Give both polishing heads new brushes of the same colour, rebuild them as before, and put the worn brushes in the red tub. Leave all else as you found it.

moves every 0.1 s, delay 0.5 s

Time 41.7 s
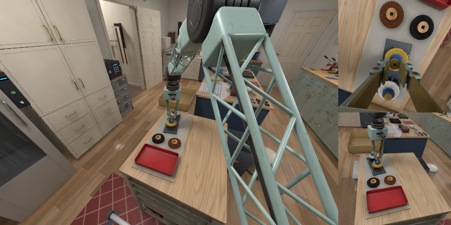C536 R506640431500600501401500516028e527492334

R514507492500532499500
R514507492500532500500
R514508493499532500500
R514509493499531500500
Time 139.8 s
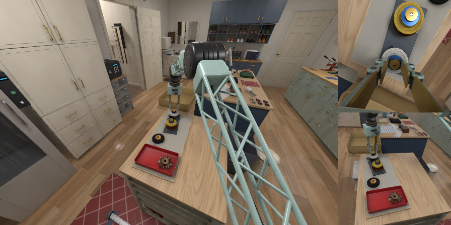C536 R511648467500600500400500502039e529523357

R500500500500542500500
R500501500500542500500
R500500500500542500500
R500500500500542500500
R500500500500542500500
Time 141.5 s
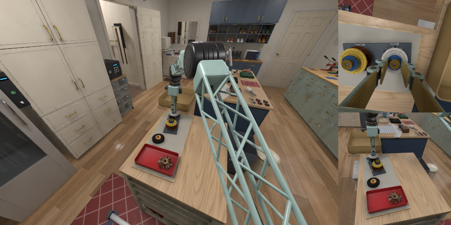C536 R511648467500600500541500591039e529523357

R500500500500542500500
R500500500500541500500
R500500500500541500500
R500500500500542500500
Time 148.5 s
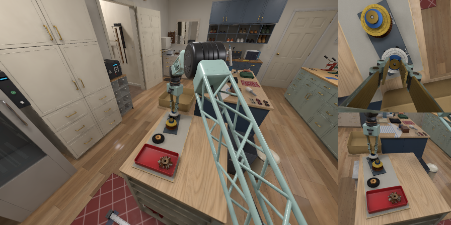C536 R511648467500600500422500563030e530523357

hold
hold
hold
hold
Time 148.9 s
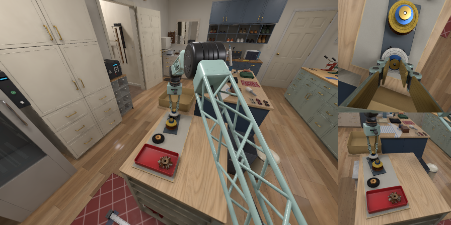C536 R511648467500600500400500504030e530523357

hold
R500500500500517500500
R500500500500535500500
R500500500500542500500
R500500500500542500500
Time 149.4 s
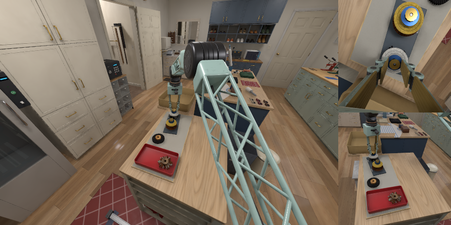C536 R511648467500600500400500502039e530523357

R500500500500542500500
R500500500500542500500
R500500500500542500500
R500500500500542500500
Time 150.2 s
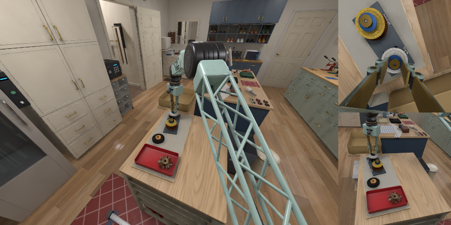C536 R511648467500600500451500587039e530523357

R500500500500542500500
R500500500500542500500
R500500500500542500500
R500499500500542500500
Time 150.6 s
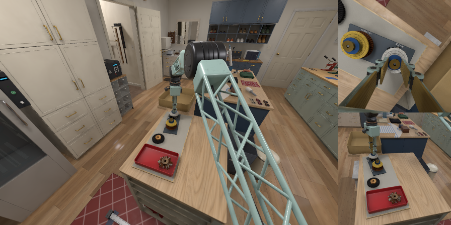C536 R511648467500600500511500599039e530522357

R500499500500541500500
R500500500500541500500
R500501500500542500500
R500500500500542500500
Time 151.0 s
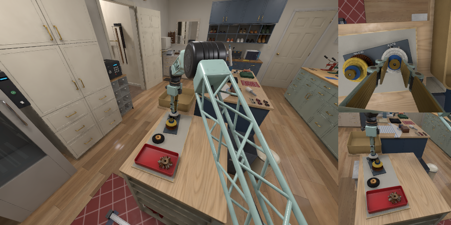C536 R511648467500600500561500579039e530522357

R500500500500541500500
R500500500500541500500
R500500500500542501500
R500500500500542501500
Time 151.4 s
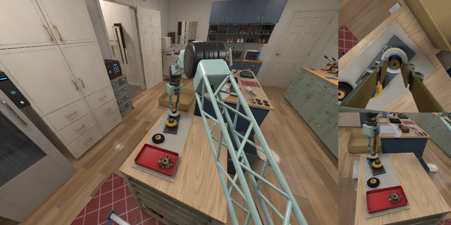C536 R511648466500600500598500521039e529522357

R500500500500542500500
R500500500500542500500
R500500500500542500500
R500499500500541500500
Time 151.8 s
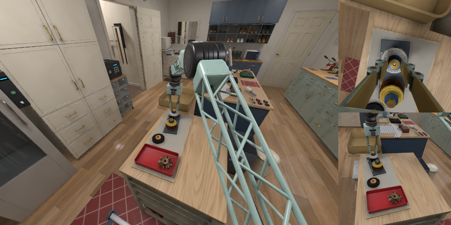C536 R511648466500600500592500461039e530522357

R499500500500541500500
R500500500500542500500
R500500500500542500500
R500501500500542500500
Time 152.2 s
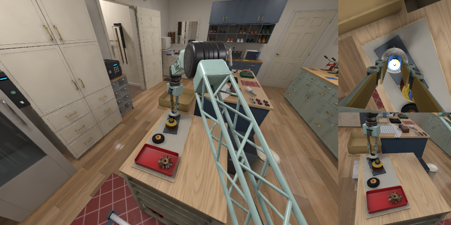C536 R511648467500600500551500414039e530522357

R500500500500542500500
R500500500500542500500
R500500500500542500500
R500500500500542500500
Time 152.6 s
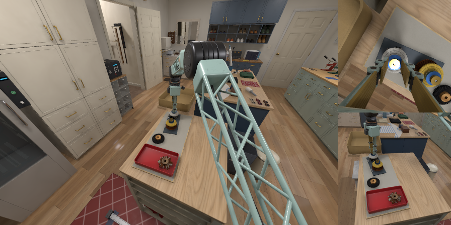C536 R511648467500600500499500400039e529522357

R500500500500541500500
R500500500500536500500
R500500500500521500500
hold
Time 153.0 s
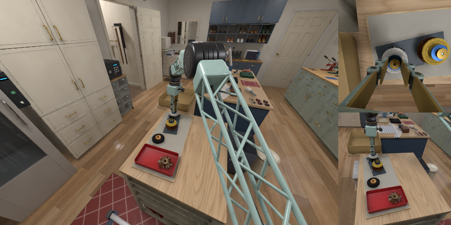C536 R511648467500600500434500424039e529523357

hold
R500500499500499500481
hold
R500500500
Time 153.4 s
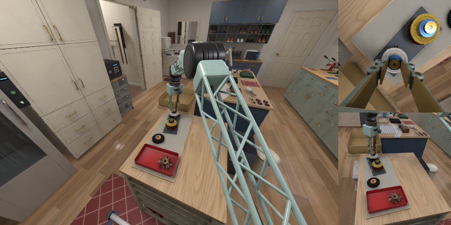C536 R511648467500600500407500463039e529523357

hold
hold
hold
hold
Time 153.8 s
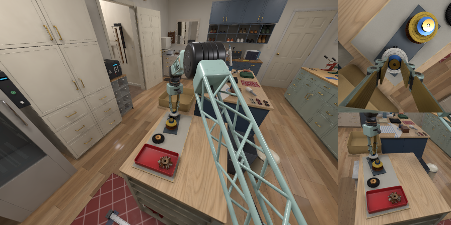C536 R511648466500600500407500465034e529523357

hold
R500500500500483500500
R500500500500466500500
R500500500500459500500
R500500500500458500500
R500500500500458500500
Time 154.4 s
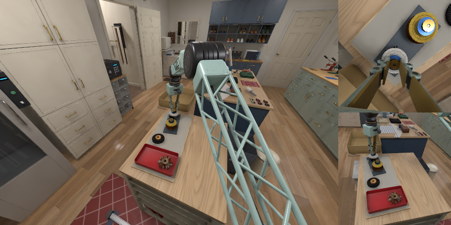C536 R511648466500600500407500464028e529523357

R500500500500458500500
R499500500500458500500
R499500500500458500500
R499500500500458500500
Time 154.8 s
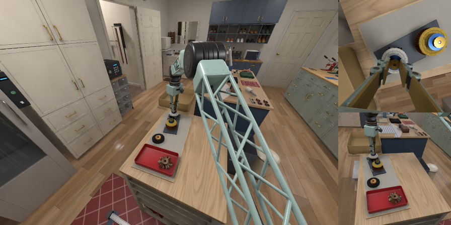C536 R511648466500600500440500420028e529522357

R500500500500458500500
R500500500500459500500
R500500500500459500500
R499500500500458500500
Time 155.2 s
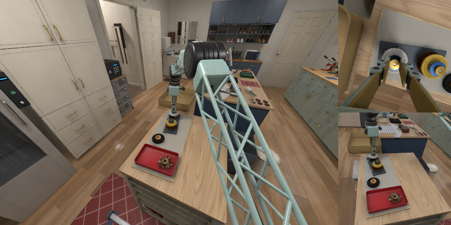C536 R511648467500600500490500401028e529522357

R499500499500458500500
R499500499500458500500
R500500499499458500500
R500500499499458500500
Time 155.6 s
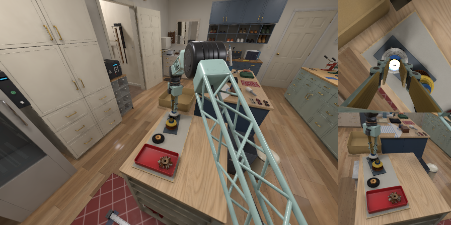C536 R511648467500600500550500413028e530522357

R500500499500459500500
R500500499500459500500
R500500499500458500500
R500500499500458500500
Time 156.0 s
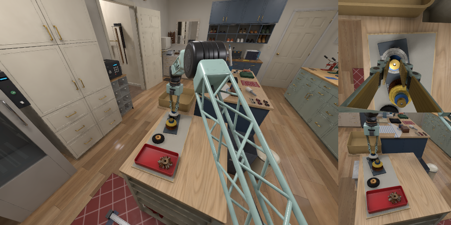C536 R511648467500600500594500467028e530523357

R500500499500458500500
R500500499500458500500
R500500499500458500500
R500500499500458500500
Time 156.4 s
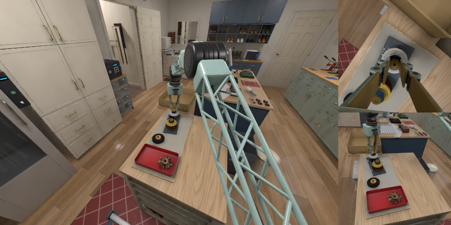C536 R511648467500600500598500520028e530522357

R500500499500459500500
R500500500500458499500
R500500500500458500500
R500500500500458500500
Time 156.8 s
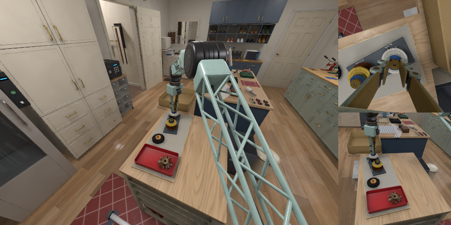C536 R511648467500600500562500579028e530522357

R501500500500458500500
R500500500500458500500
R500500500500458500500
R500500500500459500500
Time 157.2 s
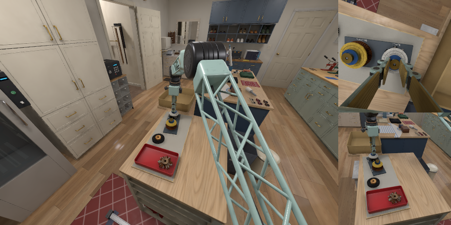C536 R511648467500600500504500600028e530523357

R500500500500459500500
R500500500501458500500
R500500500500458500500
R500500500500458500500
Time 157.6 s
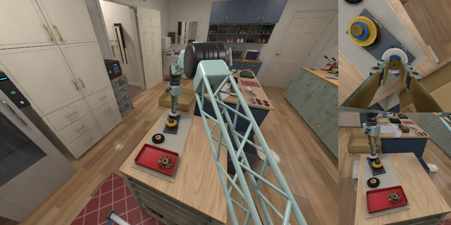C536 R511648467500600500445500583028e530523357

R500500500500463500510
R500500500500479500500
hold
hold
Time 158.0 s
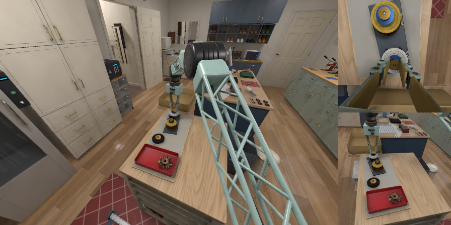C536 R511648466500600500410500543028e529523357

hold
hold
R500500500500517500500
R500500500500534500500
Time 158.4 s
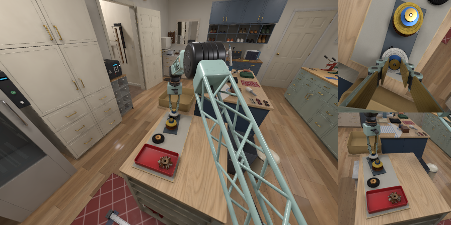C536 R511648466500600500400500502039e529523357

R500500500500542500500
R500500500500542500500
R500500500500542500500
R500500500500542500500
R500500500500542500500
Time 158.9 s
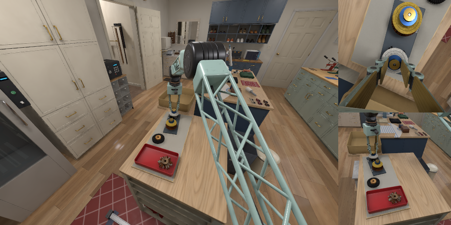C536 R511648466500600500402500519039e529523357

R500500500500542500500
R500500500500541500500
R500500500500541500500
R500500500500542500500
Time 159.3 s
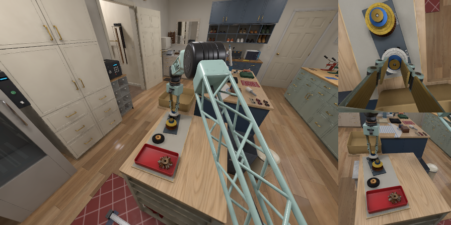C536 R511648466500600500432500573039e530523357

R500500500500542500500
R500500500500542500500
R500500500500542500500
R500500500500542500500
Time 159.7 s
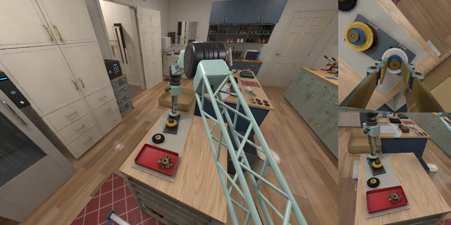C536 R511648466500600500487500599039e530523357

R500500500500541500500
R500500501500541500500
R500500501500542500500
R500500500500542500500
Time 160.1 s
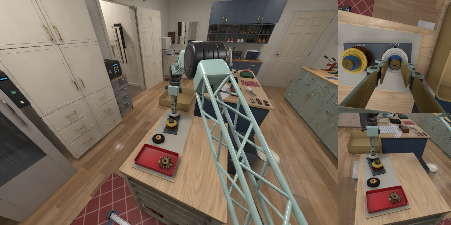C536 R511648466500600500548500588039e530522357

R500500499500542500500
R500499500500542500500
R500500500500542500500
R500500500500541500500
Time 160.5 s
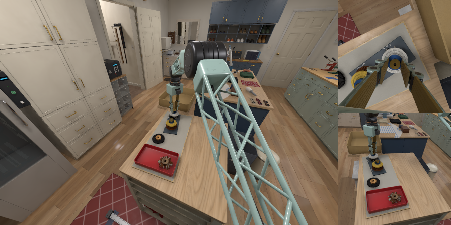C536 R511648467500600500590500544039e530522357

R500500500500541500500
R500500500500542500500
R500500500500542500500
R500500500500541500500
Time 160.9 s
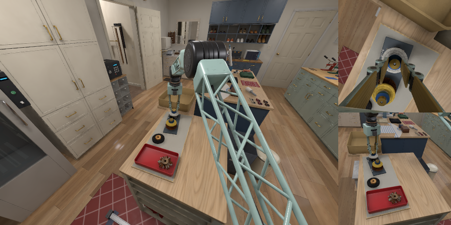C536 R511648466500600500600500490039e529522357

R500500500500541501500
R500500500500542501500
R500500500500542500500
R500500500500541500500
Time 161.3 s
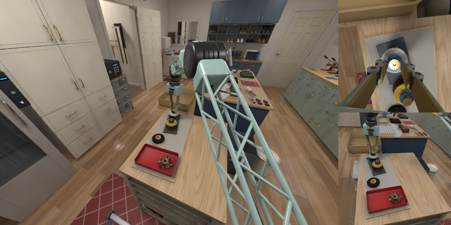C536 R511648466500600500570500428039e529522357

R500500500500542500500
R501500500500542500500
R500500500500542500500
R500500500500542500500
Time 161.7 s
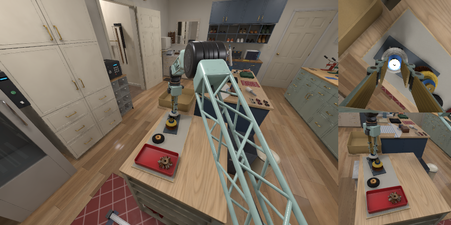C536 R511648466500600500515500401039e529522357

R500500500500541500500
R500500500500542500500
R500500500500537500500
R500500500500521500500
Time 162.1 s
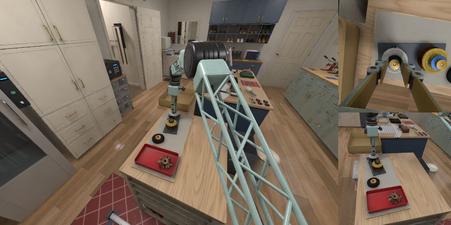C536 R511648466500600500454500411039e530522357

hold
hold
R500500500500499500481
hold
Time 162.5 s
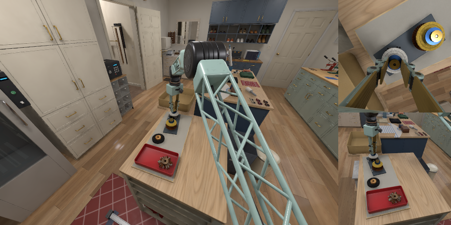C536 R511648466500600500411500454039e530522357

hold
hold
hold
hold
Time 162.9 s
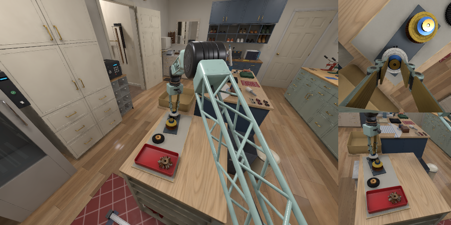C536 R511648467500600500406500465039e529522357

hold
hold
R500500500500483500500
R500500500500466500500
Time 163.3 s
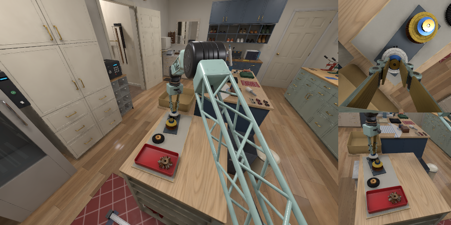C536 R511648466500600500407500464031e529522357

R500500500500458500500
R500500500500458500500
R500500500500458500500
R500500500500458500500
R500500500500458500500
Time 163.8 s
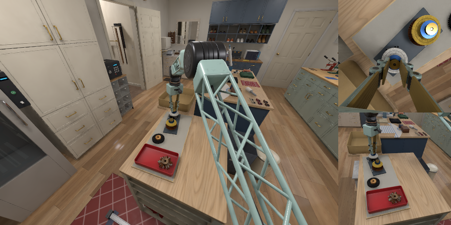C536 R511648467500600500418500443030e529522357

R500500500500458500500
R500500500500458500500
R500500500500458500500
R500500500500459500500
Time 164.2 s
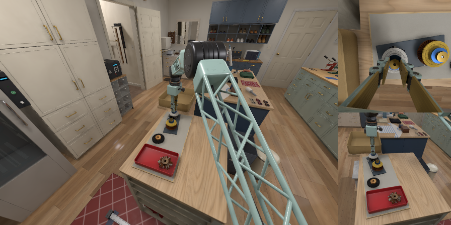C536 R511648467500600500467500405030e530522357

R500500500500459500500
R500500500500458500500
R500500500500458500500
R500500500500458500500
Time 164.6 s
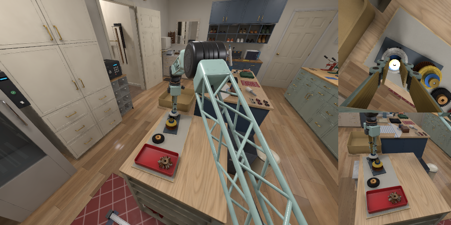C536 R511648467500600500529500404030e530522357

R500500500500458500500
R500500500500458500500
R500500500500458500500
R500500500500458500500
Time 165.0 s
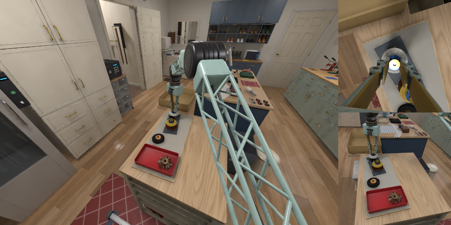C536 R511648467500600500579500439030e530522357

R500500500500458500500
R500500500500458500500
R500500500500459500500
R500500500500459500500
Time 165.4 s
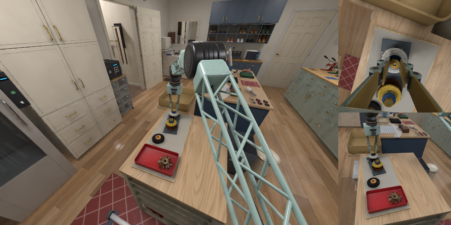C536 R511648467500600500600500497030e530523357

R500500500500458500500
R500500500500458500500
R500500500500458500500
R500500500500458500500
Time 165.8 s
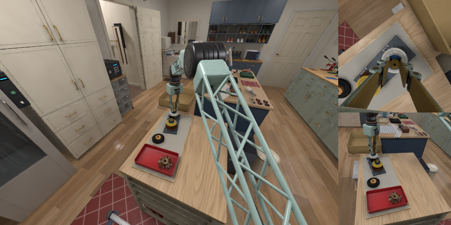C536 R511648467500600500583500556030e530523357

R500500500500458500500
R500500500500459500500
R500500500500458500500
R500500500500458500500
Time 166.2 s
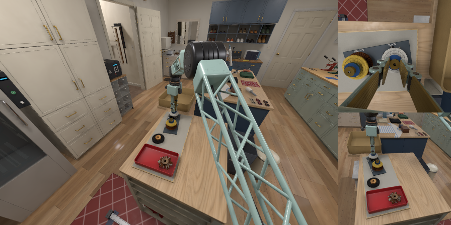C536 R511648467500600500542500591030e530523357

R500500500500458500500
R500500500500458500500
R500500500500459500500
R500500500500458500500
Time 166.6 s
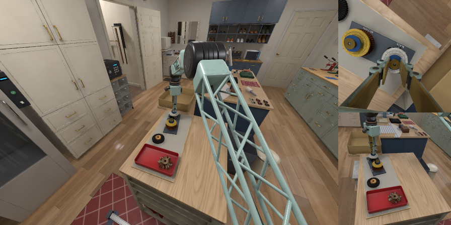C536 R511647467500600500473500596030e529522357

R500500500500458500500
R500500500500458500500
R500500500500463500510
R500500500500479500508
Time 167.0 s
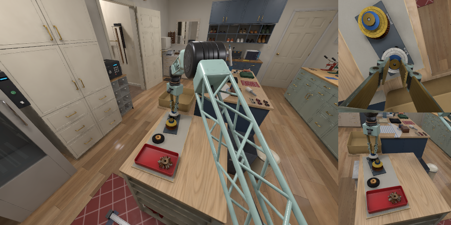C536 R511647467500600500422500563030e529522357

hold
hold
R500500500500500500500
hold
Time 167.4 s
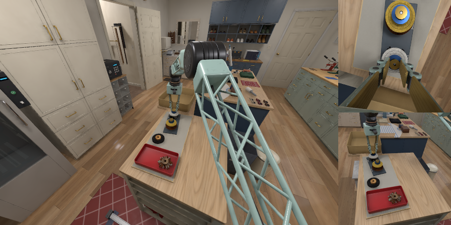C536 R511647467500600500400500508032e529522357

hold
R500500500500517500500
R500500500500534500500
R500500500500541500500
R500500500500542500500
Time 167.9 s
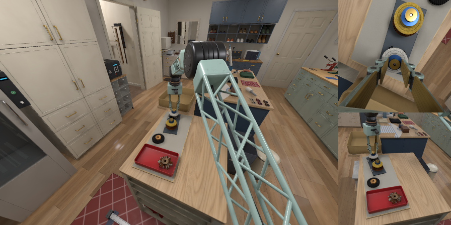C536 R511647467500600500400500502039e529522357

R500500500500541500500
R500500500500541500500
R500500500500541500500
R500500500500541500500
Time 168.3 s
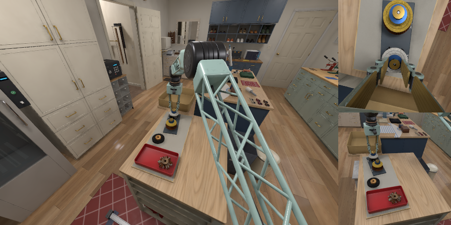C536 R511647467500600500406500533039e529522357

R500500500500541500500
R500500500500541500500
R500500500500541500500
R500500500500541500500
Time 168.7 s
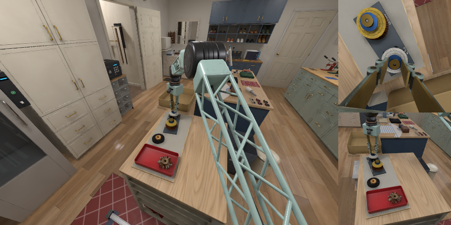C536 R511647467500600500449500586039e530522357

R500500500500541500500
R500500500500540500500
R500500500500541500500
R500500500500538500500
